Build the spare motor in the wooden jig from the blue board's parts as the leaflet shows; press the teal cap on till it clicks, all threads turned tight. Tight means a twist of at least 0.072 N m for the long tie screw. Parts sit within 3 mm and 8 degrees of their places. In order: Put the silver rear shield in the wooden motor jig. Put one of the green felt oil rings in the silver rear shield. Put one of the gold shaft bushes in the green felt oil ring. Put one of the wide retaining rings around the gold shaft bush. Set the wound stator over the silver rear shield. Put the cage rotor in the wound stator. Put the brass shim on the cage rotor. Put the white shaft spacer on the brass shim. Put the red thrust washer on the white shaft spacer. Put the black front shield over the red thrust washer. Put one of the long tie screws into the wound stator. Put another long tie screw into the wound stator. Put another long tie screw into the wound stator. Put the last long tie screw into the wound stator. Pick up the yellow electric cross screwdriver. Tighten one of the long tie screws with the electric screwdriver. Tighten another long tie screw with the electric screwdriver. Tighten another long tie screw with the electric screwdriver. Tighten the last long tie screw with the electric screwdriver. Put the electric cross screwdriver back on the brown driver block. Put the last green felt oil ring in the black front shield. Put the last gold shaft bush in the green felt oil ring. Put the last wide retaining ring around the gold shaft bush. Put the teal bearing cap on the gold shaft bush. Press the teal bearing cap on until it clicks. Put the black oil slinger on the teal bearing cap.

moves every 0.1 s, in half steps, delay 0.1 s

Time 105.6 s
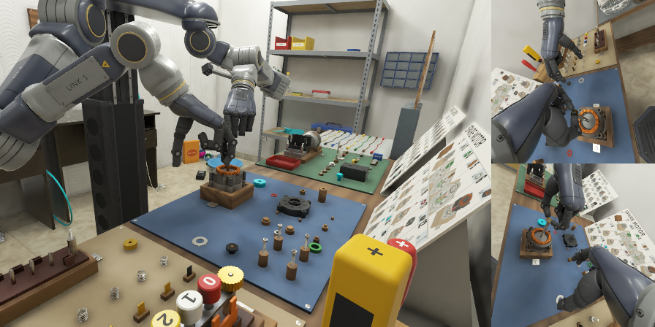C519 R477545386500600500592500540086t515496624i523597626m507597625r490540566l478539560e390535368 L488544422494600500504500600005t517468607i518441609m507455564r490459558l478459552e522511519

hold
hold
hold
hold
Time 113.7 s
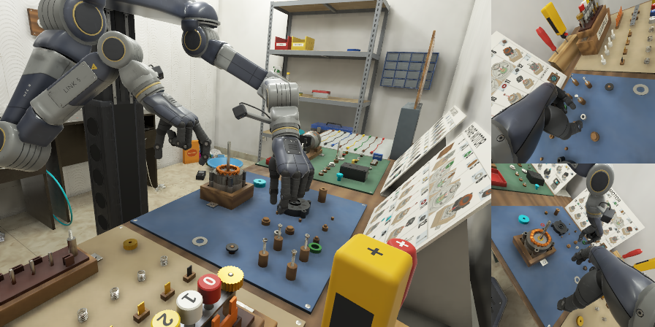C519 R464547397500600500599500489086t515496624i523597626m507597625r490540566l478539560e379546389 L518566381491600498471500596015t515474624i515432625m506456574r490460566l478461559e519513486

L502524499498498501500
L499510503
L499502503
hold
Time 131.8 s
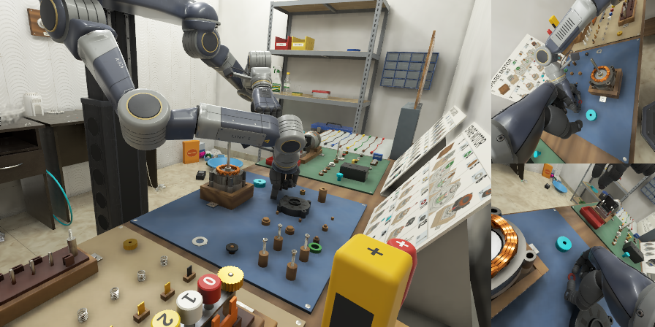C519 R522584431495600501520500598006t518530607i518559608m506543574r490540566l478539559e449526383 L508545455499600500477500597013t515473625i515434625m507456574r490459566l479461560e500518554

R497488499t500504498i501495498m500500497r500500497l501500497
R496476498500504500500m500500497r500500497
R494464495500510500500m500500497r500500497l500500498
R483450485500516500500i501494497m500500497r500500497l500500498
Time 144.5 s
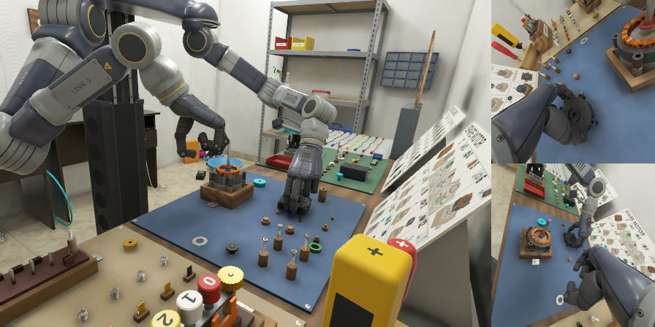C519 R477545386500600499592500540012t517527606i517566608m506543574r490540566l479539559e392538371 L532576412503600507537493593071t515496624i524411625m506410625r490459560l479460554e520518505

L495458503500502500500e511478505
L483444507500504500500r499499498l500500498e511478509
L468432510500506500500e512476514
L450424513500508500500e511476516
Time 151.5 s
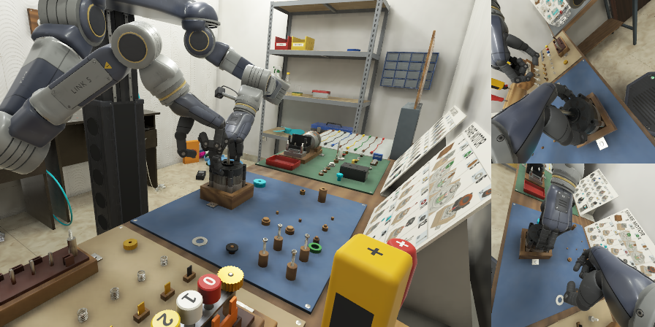C519 R478544385500600499592500540012t517528606i517566608m506543574r490540566l479539559e393538370 L488559423505600506551493586071t515497624i524411625m506410625r490457556l478459551e521515515

R548512457t500504499i500496499m500500499r500500499l500500499 Lt500502500i500497500m500497500
R559522445t500499501i500500501m500500501r500500501l500500501 Lt500503500i500496500m500496500
R567530439t500502500i500497500m500500499r500500499l500500499 Lt500506500i500494500m500493500r500501502l500501501
R569536438t500498501i500502501m500500501r500500501l500500501 Lt500504500m500496500r500504503l500502505
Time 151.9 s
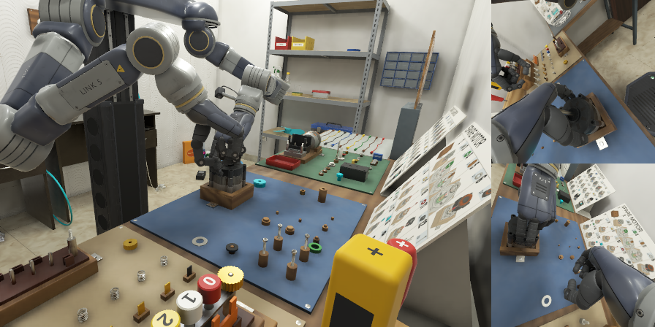C519 R488547375499600500592501540006t518532605i518562607m506543573r490540565l479539559e399534365 L488559423505600506551492586078t515500624i524407625m506407625r490457556l478459551e521515515

R567542439e542476480 L499496503r500502506
R562548442 L499486503m501500500r500501504
R556552447 L498470501r500500503l501500502
R545550459 L497452502r500500502
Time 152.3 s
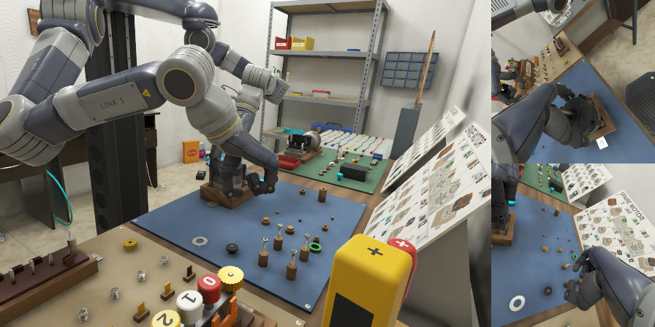C519 R503556362499600500592501540008t517530606i518564608m506543574r490540566l478539560e409529361 L488558423505600506551492586086t515504624i524403625m506403625r490460561l478461555e521514515

R529546472 L497438502r500500502l500500502
R514536485 L498422501r500500502l500500502e520458486
R505526494 L501414504500498500500r500500502e521452488
L520436522498486501500r500500502l500500502
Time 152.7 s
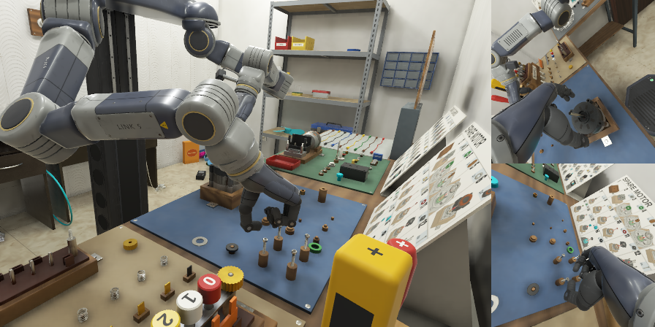C519 R510566355499600500592500540009t517530606i518564608m506543574r490540566l478539560e415528362 L488545423505600506551493586086t515504624i524403625m507403625r490460564l478461558e524508513

R499502503 L542464544497474502500r500500502
R498498504500500500500 L557486558497468502500
L559502561497466502500l501500500e474514589
L558510559497466502500e467516586
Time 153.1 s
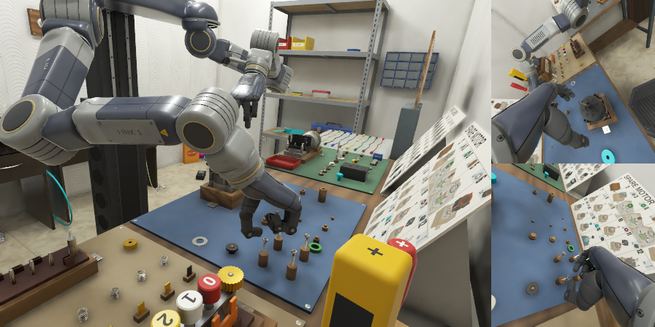C519 R511568355500600500592500540009t517530606i518564608m506543574r490540566l478539560e415529362 L496536430503600504536495593086t515504624i524403625m507403625r490460566l478461560e524506523

L557514558497466502500e460520579
L556516553496468501500e456522570
L551520550497470499500
L540522540498476501500
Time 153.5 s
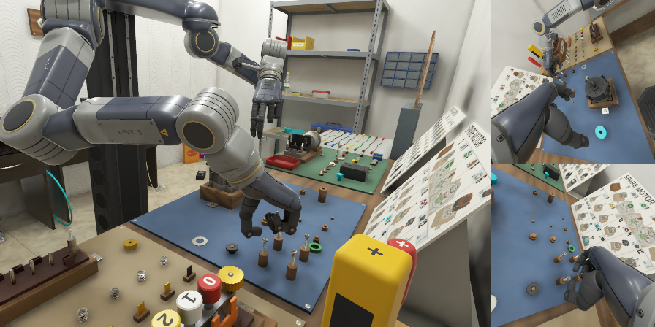C519 R511568355500600500592500540009t517530606i518564608m506543574r490540566l478539560e415529362 L509538443501600501512499599086t515504624i524403625m507403625r490460566l479461559e515510541

L529522531498480501500
L517520517498486501500
L506516508500492500500
L501508504
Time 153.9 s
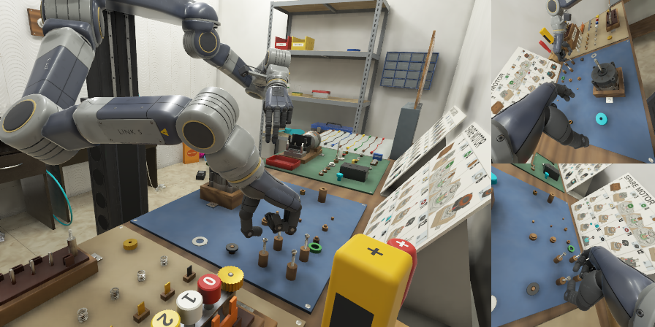C519 R511568355500600500592500540009t517530606i518564608m506543574r490540566l478539560e415529362 L516543449500600500496500600086t515504624i524403625m507403625r490460566l479461559e507514549

L498502501
hold
hold
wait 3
R498512501
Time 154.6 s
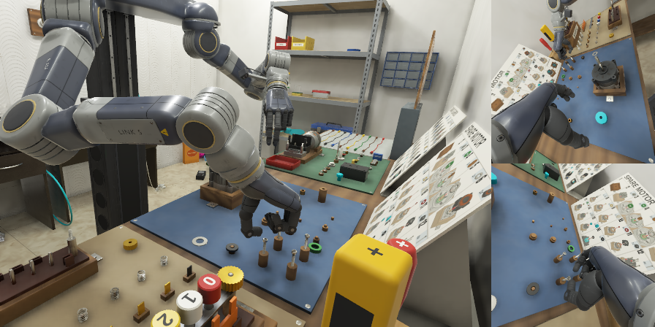C519 R511568355500600500592500540009t517530606i518564608m506543574r490540566l478539560e415529362 L516545450500600500495500600086t515504624i524403625m507403625r490460566l479461559e507515549

R498526501
R498530501
R497526502
R497514502
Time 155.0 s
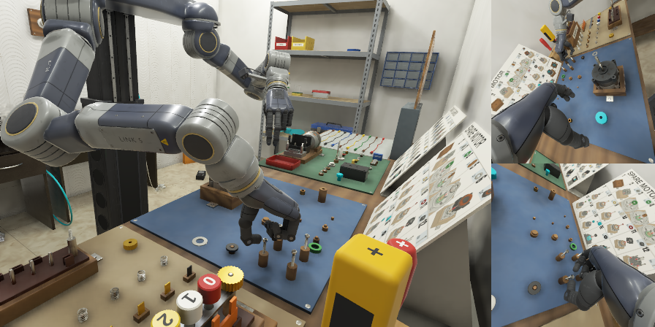C519 R511572355500600500592500540009t517530606i518564608m506543574r490540566l478539560e415530364 L516545450500600500495500600086t515504624i524403625m507403625r490460566l479461559e507515549

hold
hold
hold
Rt500504500i500496500
Rt500505500i500495500
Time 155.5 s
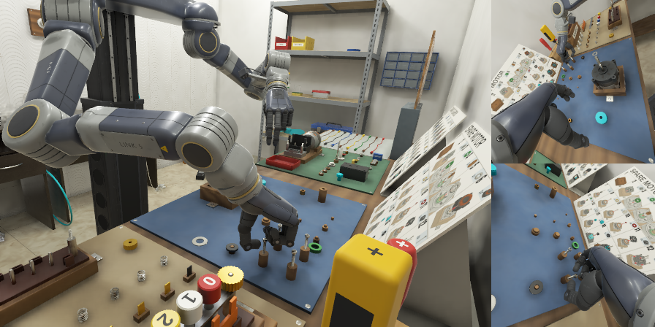C519 R510574355500600500592500540008t517530606i518564608m506543574r490540566l478539560e415531364 L516545450500600500495500600086t515504624i524403625m507403625r490460566l479461559e507515549

Ri500495500
Ri501495500
Rt500501500i501495500
Rt500501500i501495500
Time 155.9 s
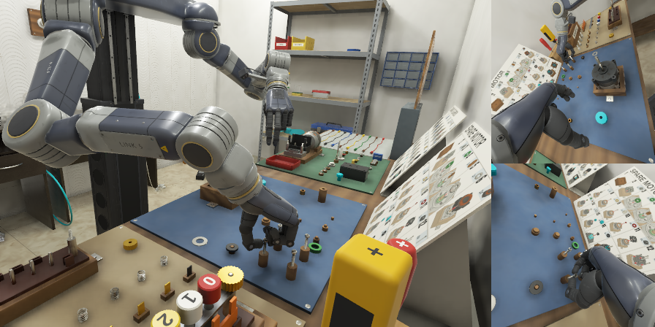C519 R511574355500600500592500540000t517535606i519558608m506543574r490540566l478539560e415531364 L516545450500600500495500600086t515504624i524403625m507403625r490460566l479461559e507515549

Rt500502500i500495500
Rt500503500i500496500
Rt500499500i500499500
Rt500501498i500498498m500500499r500500499l501500499
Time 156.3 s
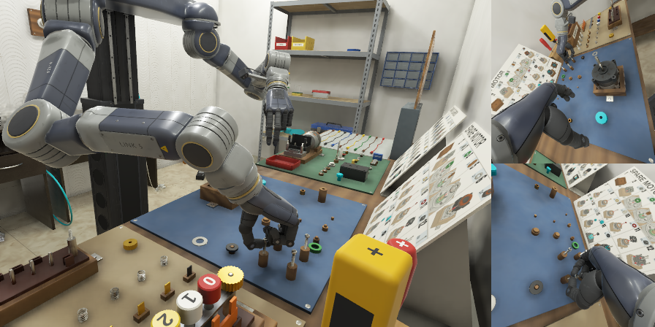C519 R511574355500600500592500540000t517536607i519553609m506543574r490540566l478539560e415531364 L516545450500600500495500600086t515504624i524403625m507403625r490460566l479461559e507515549

Rm500500497r500500497l501500497
R498492501t500503499i500497499
R498486501m500500497r500500497l500500498
R497484499m500500497r500501498l500501498
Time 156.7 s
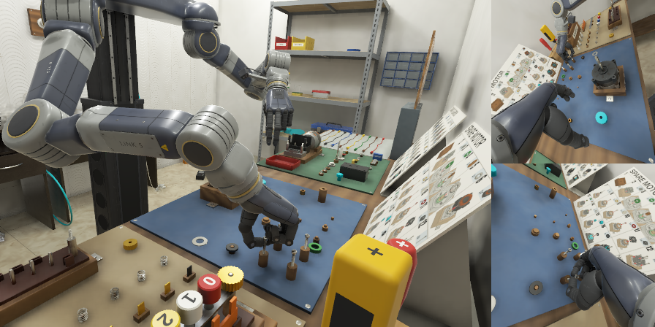C519 R511574355500600500592500540000t517536606i519552608m507543571r490540563l479539557e415531364 L516545450500600500495500600086t515504624i524403625m507403625r490460566l479461559e507515549

R497482499r500501498
R498474501e502486489
R498466504
R491456516502500499500
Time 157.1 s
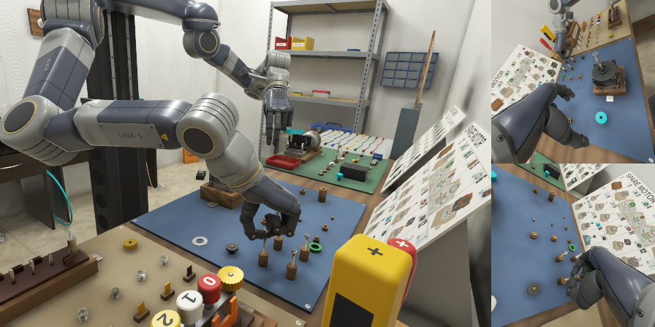C519 R511569355500600500592500540000t517537606i519552608m507543569r490541561l479540555e415529363 L516545450500600500495500600086t515504624i524403625m507403625r490460566l479461559e507515549

R487446531i501497498
R482446554501500497500
R475450573502500496500
R470456584502500496500
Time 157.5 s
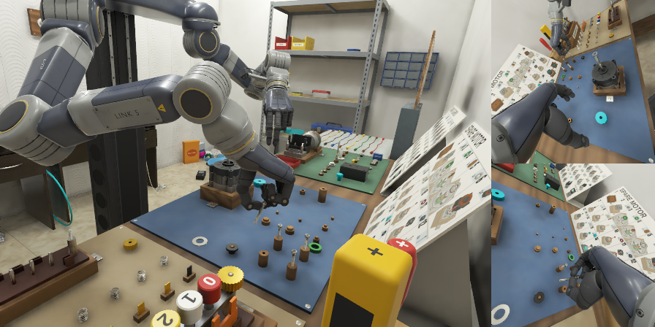C519 R508558364502600500592498540000t517537606i520551608m507543569r490541561l479540555e412529362 L516545450500600500495500600086t515504624i524403625m507403625r490460566l479461559e507515549

R468460588502500496500t501503499m500501499l500500499e481514511
R468466588i500497498r500501499
R467470589503500498500t501504498m500501499r500501498
R468474590502500496500i501496498m500500498l500501499
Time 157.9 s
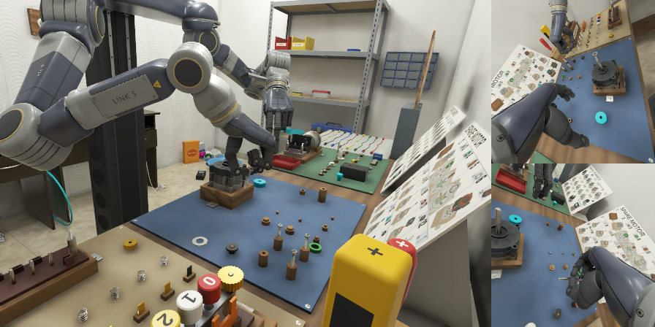C519 R501550383504600502592495539000t517537607i519551608m507544568r490542560l479540555e407533365 L516545450500600500495500600086t515504624i524403625m507403625r490460566l479461559e507515549

R469478592502498496500i501496498m500500498r500500498l500501498
R469484589m500500498
R470492584502500499500
R475504569501500497500e493520525
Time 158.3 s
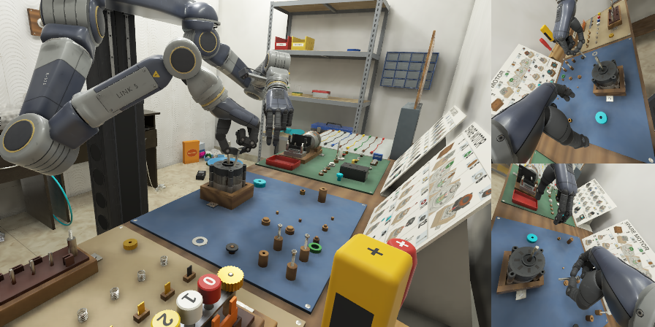C519 R495546402507600503592493540000t518537606i520551608m507544565r490542558l478541553e406538371 L516545450500600500495500600086t515504624i524403625m507403625r490460566l479461559e507515549

R480514553e488520525
R487518531502500499500e486516522
R493516515
R497510502t501505498m500500499r499501499
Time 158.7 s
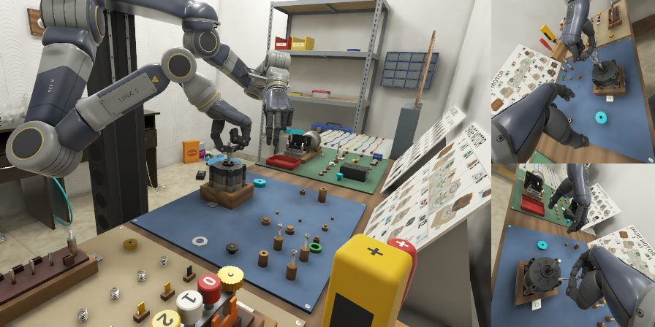C519 R492549412508600503592491539000t518537606i520551608m507544565r490542558l478541553e404542376 L516545450500600500495500600086t515504624i524403625m507403625r490460566l479461559e507515549

hold
hold
hold
hold
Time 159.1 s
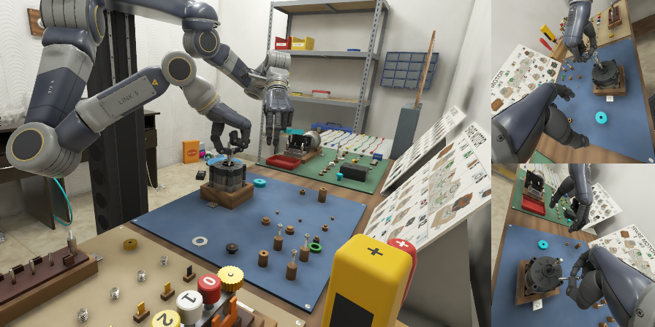C519 R492550412508600503592491539000t518537607i520551608m507544564r490542558l478541553e403543377 L516545450500600500495500600086t515504624i524403625m507403625r490460566l479461559e507515549

R498500501
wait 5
R496498498
hold
R497500499
hold
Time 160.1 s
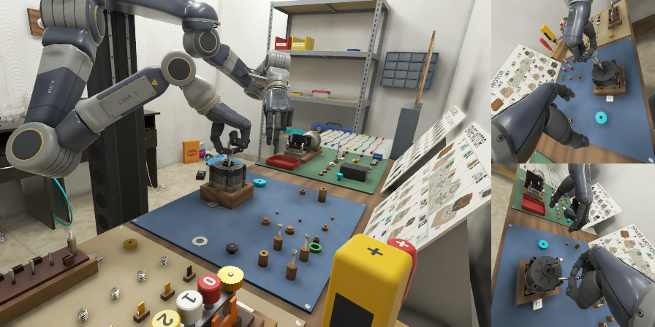C519 R492550412508600503592491539000t518537607i520551608m507544564r490542558l478541553e403543377 L516545450500600500495500600086t515504624i524403625m507403625r490460566l479461559e507515549

hold
R498498501492500496500
R498496504483500493500
R496496505480500492500
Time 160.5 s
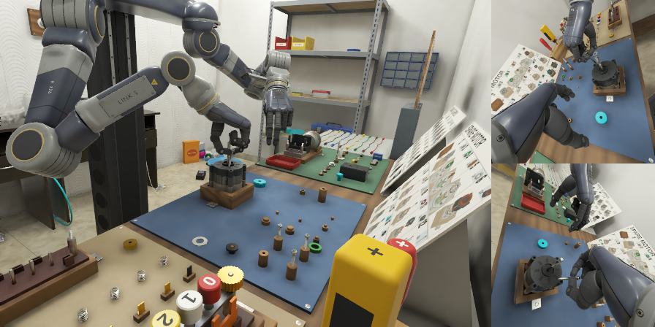C519 R492550412510599499591491540000t518537607i520551608m507544564r490542558l478541553e403543377 L517545450500600500495500600086t515504624i524403625m507403625r490460566l479461559e507515549

R498498504480500492500
R498498504477500492500
R498498504477500492500
R498498504480500492500
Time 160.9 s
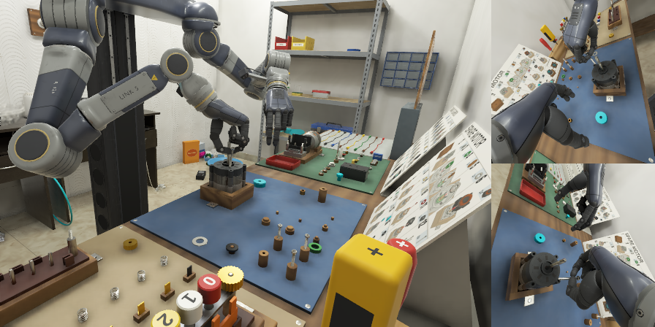C519 R492549412516597483591492541000t518537607i520551608m507544564r490542558l478541553e404543378 L516545450500600500495500600086t515504624i524403625m507403625r490460566l479461559e507515549

R498498504481500494500
R497498502488500496500
hold
hold
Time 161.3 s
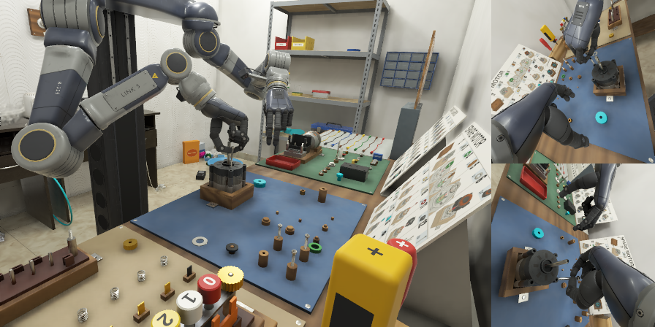C519 R492549412520594472591493542000t518537607i520551608m507544564r490542558l478541553e405543378 L517545450500600500495500600086t515504624i524403625m507403625r490460566l479461559e507515549

hold
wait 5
R497502502495500496500
R495506503491500494500
R495506503491500494500
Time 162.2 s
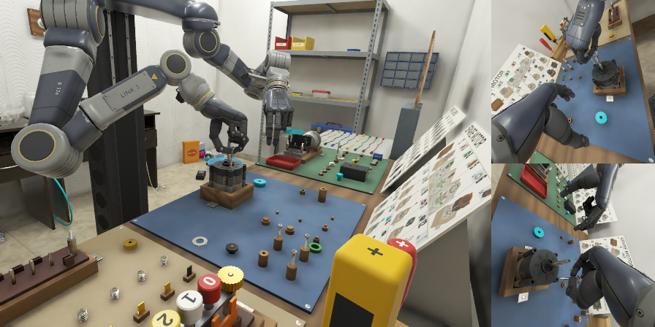C519 R492549412521593470590493542000t518537607i520551608m507544564r490542558l478541553e404543378 L517545450500600500495500600086t515504624i524403625m507403625r490460566l479461559e507515549

R496504505491500494500
hold
R498504501497500499500
hold
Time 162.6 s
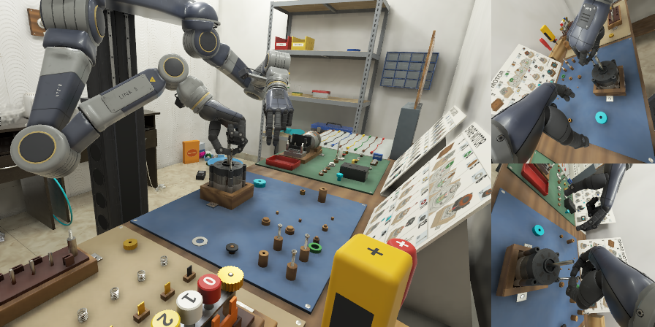C519 R492550412524591466590492542000t518537607i520551608m507544564r490542558l478541553e402544380 L516545450500600500495500600086t515504624i524403625m507403625r490460566l479461559e507515549

R497506499
R497506499
R497506499
hold
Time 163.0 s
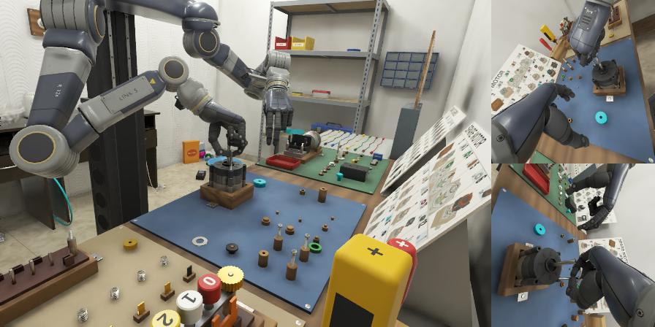C519 R492551412524591465590493542000t518537607i520551608m507544564r490542558l478541553e402544380 L516545450500600500495500600086t515504624i524403625m507403625r490460566l479461559e507515549

hold
R498502501
hold
hold
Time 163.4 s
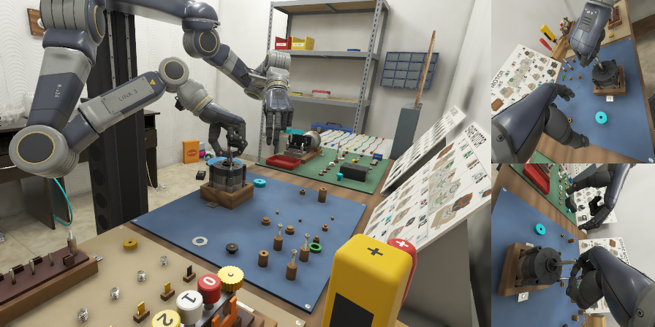C519 R492552413524591465590493542000t518537607i520551608m507544564r490542558l478541553e401545380 L517545450500600500495500600086t515504624i524403625m507403625r490460566l479461559e507515549

hold
hold
R497506499
R497512499
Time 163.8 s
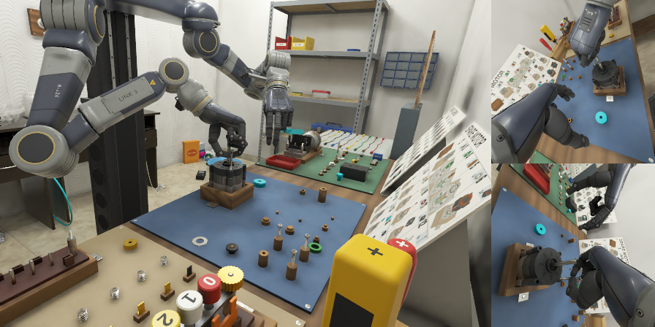C519 R492552413524591465590493542000t518537607i520551608m507544564r490542558l478541553e401545380 L516545450500600500495500600086t515504624i524403625m507403625r490460566l479461559e507515549

R497518499
R498516501
R498514501
R497514499
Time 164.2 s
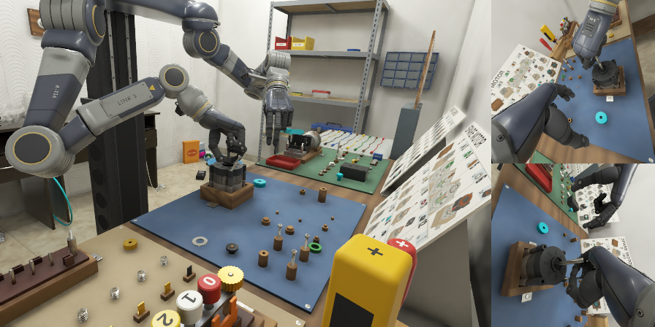C519 R492556413524591465590493542000t518539606i520550607m507544564r490542558l478541553e399545381 L516545450500600500495500600086t515504624i524403625m507403625r490460566l479461559e507515549

R497514499
R497514499
hold
Rt500502499i500499499m500500501r500500501
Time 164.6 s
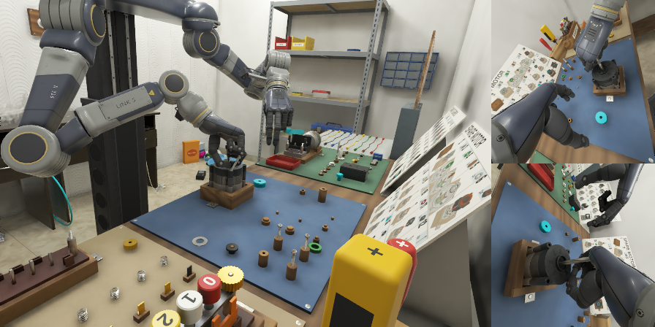C519 R492559412524591465590493542000t518539606i520550607m507544564r490542558l478541553e397545381 L516545450500600500495500600086t515504624i524403625m507403625r490460566l479461559e507515549

Rm500500502r500499501l501500501
Rm500500503r500499502
Ri500498499l501499502
hold
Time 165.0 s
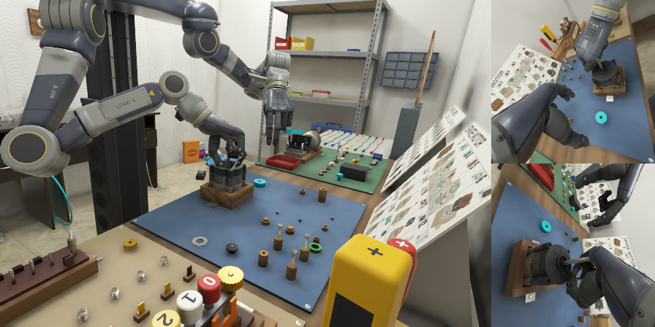C519 R492559412524591465590493542000t518539606i519551607m507544567r490542559l479541553e396545381 L517545450500600500495500600086t515504624i524403625m507403625r490460566l479461559e507515549

Rm500500501r500500501
Rt500499500i500502500m500500502r500500502l500500501
Rt500494501i499508500m500499505l500499503
Rt500491501i499512500m499500505r500500502l500499504
Ri499510500m499500505r500500502l500499504
